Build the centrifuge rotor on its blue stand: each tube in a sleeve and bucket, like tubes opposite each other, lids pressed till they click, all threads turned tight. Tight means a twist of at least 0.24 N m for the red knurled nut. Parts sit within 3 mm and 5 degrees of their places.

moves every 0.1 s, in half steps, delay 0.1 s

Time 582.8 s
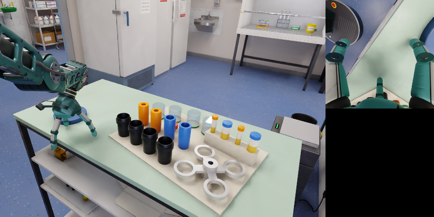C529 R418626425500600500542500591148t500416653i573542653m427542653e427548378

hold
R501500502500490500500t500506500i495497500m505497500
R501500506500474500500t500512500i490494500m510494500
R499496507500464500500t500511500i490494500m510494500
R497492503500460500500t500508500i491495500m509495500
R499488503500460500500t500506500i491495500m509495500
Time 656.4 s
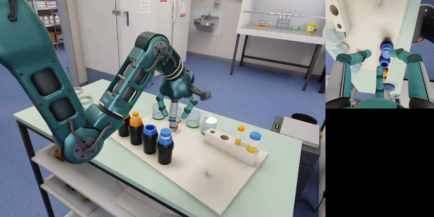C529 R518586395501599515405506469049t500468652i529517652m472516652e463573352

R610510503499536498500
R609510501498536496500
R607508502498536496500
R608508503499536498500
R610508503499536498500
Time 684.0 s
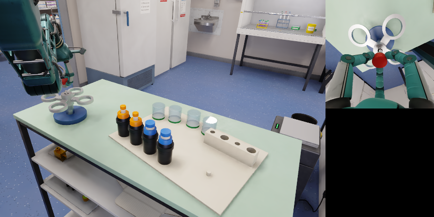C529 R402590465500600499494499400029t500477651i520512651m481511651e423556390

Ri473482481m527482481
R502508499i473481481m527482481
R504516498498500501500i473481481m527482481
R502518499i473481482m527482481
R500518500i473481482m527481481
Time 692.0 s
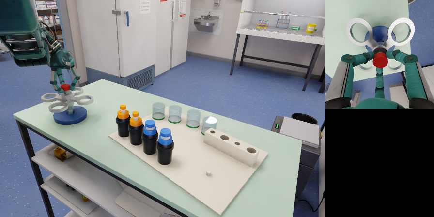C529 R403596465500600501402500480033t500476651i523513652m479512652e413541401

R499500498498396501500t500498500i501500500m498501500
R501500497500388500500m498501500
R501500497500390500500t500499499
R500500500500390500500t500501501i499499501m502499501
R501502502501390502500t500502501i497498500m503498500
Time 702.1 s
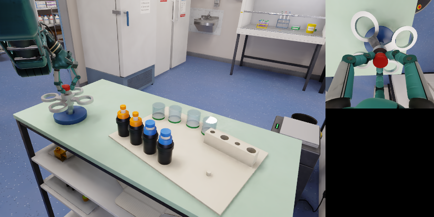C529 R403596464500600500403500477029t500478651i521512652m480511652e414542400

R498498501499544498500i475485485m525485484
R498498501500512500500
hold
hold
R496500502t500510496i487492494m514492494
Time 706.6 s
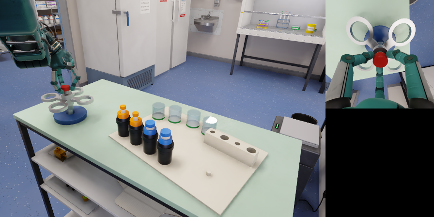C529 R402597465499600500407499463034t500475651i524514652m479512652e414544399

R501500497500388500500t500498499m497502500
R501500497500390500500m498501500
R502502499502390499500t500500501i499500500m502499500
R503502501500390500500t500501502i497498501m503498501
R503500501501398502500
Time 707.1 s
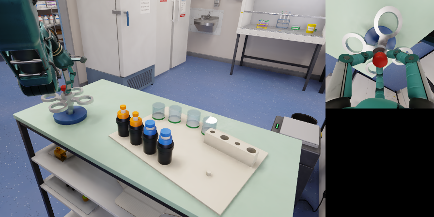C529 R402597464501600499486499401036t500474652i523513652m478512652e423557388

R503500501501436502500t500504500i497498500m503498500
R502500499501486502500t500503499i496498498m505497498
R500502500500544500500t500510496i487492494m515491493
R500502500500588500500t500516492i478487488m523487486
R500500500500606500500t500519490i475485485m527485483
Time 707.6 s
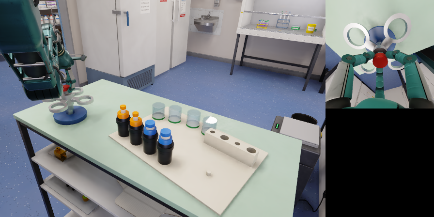C529 R402597464500600500480500402030t500477651i521512652m480512652e423557388

R500498500500610500500t500519490i474485484m527484483
R500498500500612500500t500520489i472484482m529483481
R498498501499612498500t500516492i478487487m523487486
R498498501497610499500t500505498i492495497m508495497
R498498501500594500500t500499500i501500500m499500500
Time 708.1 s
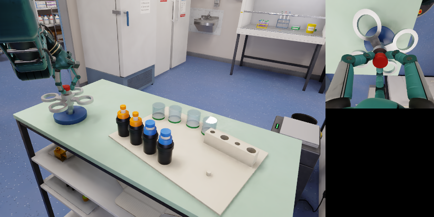C529 R403597464499600500405500468030t500477651i521512652m480511652e414544399

R498498501500518500500t500499500m499501500
R498498501498436501500t500499500i501501500m498501500
R499500498498396501500t500498500i501500500m498501500
R501500497500388500500t500498500i501501500m497502500
R501500497502390499500m498501500
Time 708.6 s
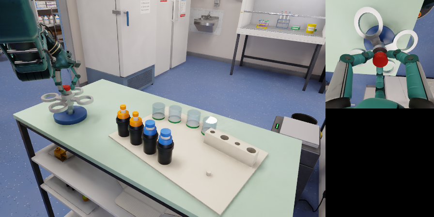C529 R402597464499600499431499428037t500474651i524514652m477513652e417551393

R502500499502390499500t500500501i498499500m503499500
R502502499500390500500t500503501i496498500m504498500
R503500501500398500500m504498500
R503500501503438501500i499500500m501500500
R501500502501484502500t500509496i488493494m513493494
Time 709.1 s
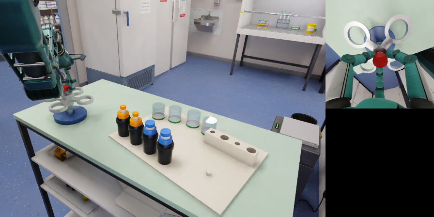C529 R402596464500600501512501401034t500476653i523513653m478513653e425559387

R500502500498542501500t500517491i477487487m524486486
R500500500498588501500t500515493i479488489m522488488
R500500500500608500500t500515493i478488488m523487487
R499500498500612500500t500518491i474485485m527485483
R499498498499612498500t500521489i471483482m530483480
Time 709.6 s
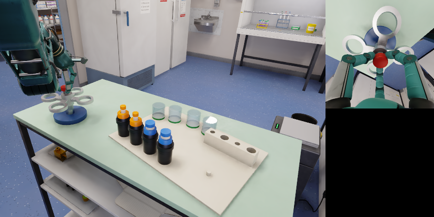C529 R403597464499600500443499418029t500478651i521512651m480511652e419554391

R498498501499612498500t500522488i470483480m531482479
R498498501499610498500
R498498501500602500500
R498498501499564498500
R498498501499524498500
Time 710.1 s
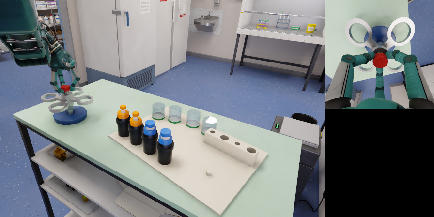C529 R403597464500600500400500494029t500478651i521512651m481511652e413538403

hold
hold
Rt500512495i484491492m517490491
R498500501500492500500t500499500i499500500m501500500
R496500502500454500500i501500500m499500500
R496502500498412501500t500499500i501500500m499501500
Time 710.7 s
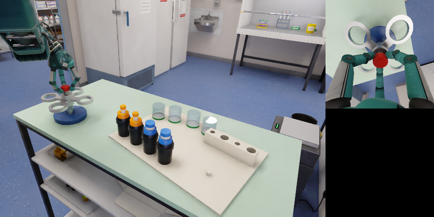C529 R403597464500600500401500489032t500477651i522513652m480512652e413540401

R499502498500394500500t500499500i501500500m498501500
R501502497500390500500t500499500i501501500m497501500
R502502499500390500500t500499499i501501499
R502500499501390502500t500498500i498499500m502499500
R502500499501388502500t500498501i497498501m504498501
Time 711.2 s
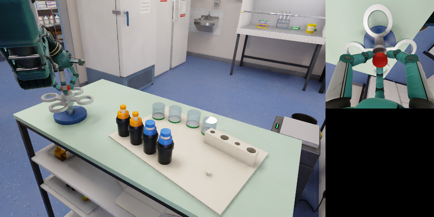C529 R402597464500600499456499410037t500474651i524514652m477513652e421556389

R503500501503398501500t500497501m503498500
R503500501503436501500t500503499i496497498m505497498
R503502501500484500500t500514495i483490491m517490491
R503502501498544501500t500523489i472484482m528484481
R501500502498588501500t500521489i469482480m531482478
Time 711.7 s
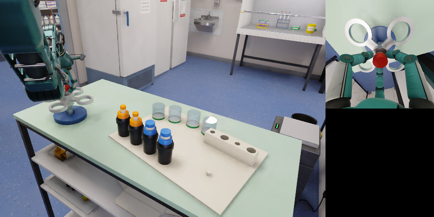C529 R402597464500600500508500400031t500477650i521512652m480512652e424558387

R500500500500608500500t500520490
R500498500499612498500
R500498500499612498500
R500498500499610498500t500515493i477487487m524486486
R498498501499610498500t500505498i492495496m509495496
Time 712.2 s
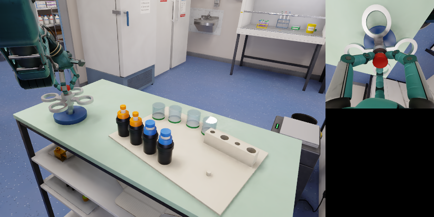C529 R402597464499600500420499440029t500478650i521512651m481511651e416548396

R498498501499596498500t500499500i500500501m499500500
R500498500500518500500t500499500i501500500
R498498501500436500500t500499500i501500500m499501500
R499500498500396500500t500499500i500500499m499501500
R501500497500388500500
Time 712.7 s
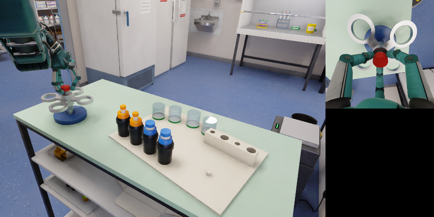C529 R402597465500600500411500454035t500475651i524514652m479512652e416548396

R501500497500388500500
R502502499500390500500t500498502i499499501m501499501
R502502499500390500500t500496502i497498501m503498501
R500500500501398502500
R501500502503438501500t500501500i499499499m502499499
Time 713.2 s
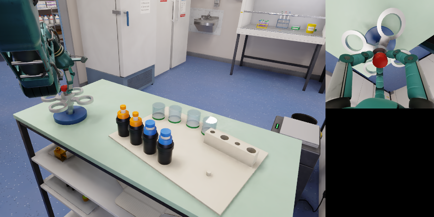C529 R402597464500600499496499400036t500472652i523513653m479512653e424558388

R503500501501486502500t500511496i486492493m513492493
R502502499498542501500t500521491i475485485m525485484
R503500501498588501500t500524488i468482479m532481477
R500500500500608500500
R500498500499610498500t500521490
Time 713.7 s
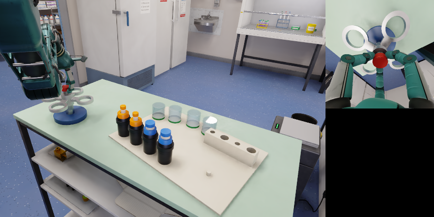C529 R402597464499600499470499405029t500478650i521512651m481511652e421556389

R500498500499610498500
R500498500500612500500t500516492i476486486m525486485
R498498501500610500500t500505498i491495496m509495496
R498498501499594498500t500499500i501500500m499500500
R498498501499518498500t500499500
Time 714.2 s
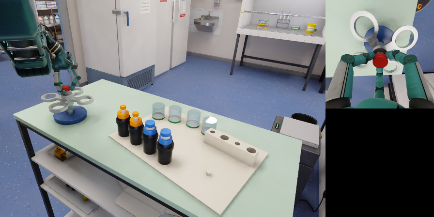C529 R403597464500600500403500477031t500477651i522513652m480511652e413540402

R498498501500434500500t500499500i501501500m499501500
R499500498500396500500t500498500i501500500m498501500
R501500497500390500500
R502500499501390502500
R502500499501390502500t500499501i498499500m502499500
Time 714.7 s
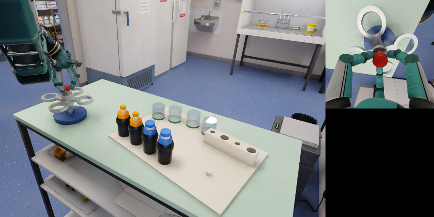C529 R402597464500600500438500421036t500474651i524514652m478513652e419554391

R502502499500390500500t500501501i496498500m503498500
R500502500500398500500t500502501
R501500502503436501500t500503501i501500500m499500500
R503500501501486502500t500503501
R502502499498544501500t500507497i487493495m512493495
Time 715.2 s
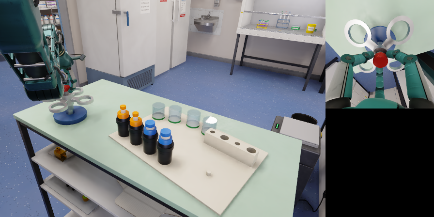C529 R402597464500600501513501401034t500476652i523513653m478513653e425559387

R500502500498588501500t500513493i479488490m521488489
R500500500500608500500t500510495i484491493m518490492
R498498501499610498500t500512494i482490491m519489490
R498498501499612498500t500515493i478487488m523487487
R498498501499612498500t500513494i482490491m519489490
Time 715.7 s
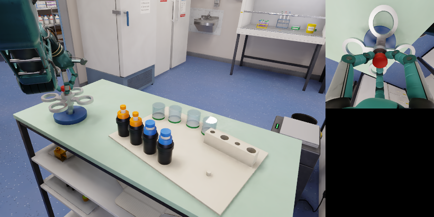C529 R403597464499600499434499425030t500477651i521512652m480512652e417551394

R498498501501610497500t500504499i494496498m507496498
R498498501501596497500t500499500i501500500m499500500
R498498501500518500500t500499500i501501500m499501500
R498500501498436501500t500498500i501501500m498501500
R499500498500398500500t500498500i501501500m497501500
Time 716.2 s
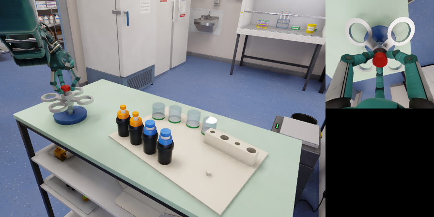C529 R402597464499600500404499472034t500475652i523513652m479512652e414545398

R501498497500390500500t500498500i502501500m497502500
R504500498500390500500t500498499i501501499
R503500501502390499500t500502500i498499500m502499500
R502502499500390500500t500503500i496498500m504498500
R502502499500396500500t500503501
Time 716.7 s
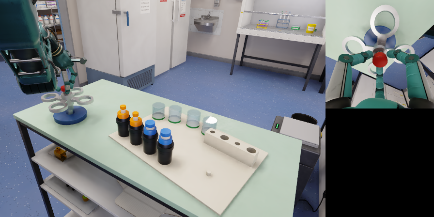C529 R402597464500600500475500403037t500474652i524514652m477513652e423557388

R501500502503436501500t500504501i501500500m503498500
R501500502501486502500t500504498i493496497m507496497
R502500499498544501500t500513494i480489490m519489490
R502500499498588501500t500521488i470483482m529483481
R500500500500606500500t500522489i471483482m530483480
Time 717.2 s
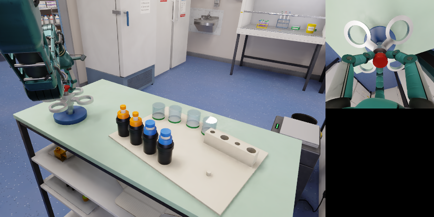C529 R402597464500600500490499400030t500478651i521512652m480512652e423557388

R500498500499610498500t500522488i470483480m530482479
R499498498499612498500
R497498499500610500500
R498498501500610500500
R498498501499604498500
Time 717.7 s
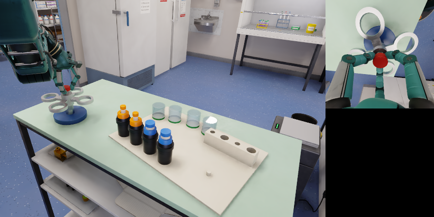C529 R403597464499600500409499458029t500478651i521512651m480511651e414544399

R498498501499564498500
R498496501500522500500
hold
R498498501500500500500
hold
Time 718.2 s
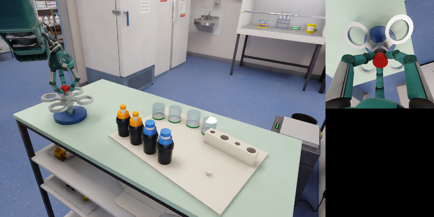C529 R403597464500600500400500496029t500478651i521512651m480511651e412537404

Rt500516492i476486486m524485485
Rt500511495i483490492m516490491
Rt500504499i494497498m506496498
R498500501500492500500t500500499i501500500m499500500
R498502501501454502500t500499500
R497502499501412502500t500499499i501500499m499501499
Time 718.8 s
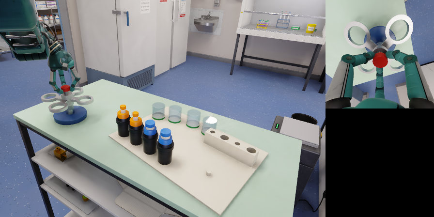C529 R403597464500600500401500489033t500476651i523513652m479512652e413540401

R499502498500392500500t500499500i501500500m498501500
R502500499500388500500t500499499m498501500
R502500499500390500500i501501500
R502502499502390499500t500500501i499499500m501500501
R502502499502390499500t500501502i497498501m503499501
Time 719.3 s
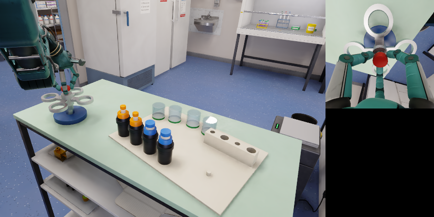C529 R402597464500600499456499410037t500474651i524514652m478513652e421556389

R502500499500398500500
R503500501501438502500t500504501i501500500m503498500
R503500501501486502500t500505498i493496497m507496497
R502502499500542500500t500513493i480489489m519489489
R502502499498588501500t500520489i471483483m529483482
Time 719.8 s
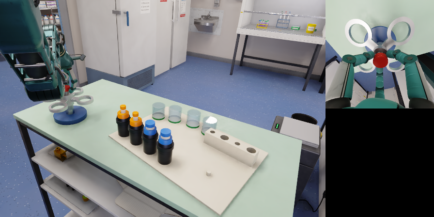C529 R402597464500600500508500400032t500477652i522513652m479512653e424559387

R500500500500608500500t500517492i476486487m525486486
R500498500499610498500t500521489i471483482m530483480
R500498500499610498500t500522488i470483480m531482479
R498498501500612500500t500517492i476486487m524486486
R498498501500612500500t500506498i492495497m509495497
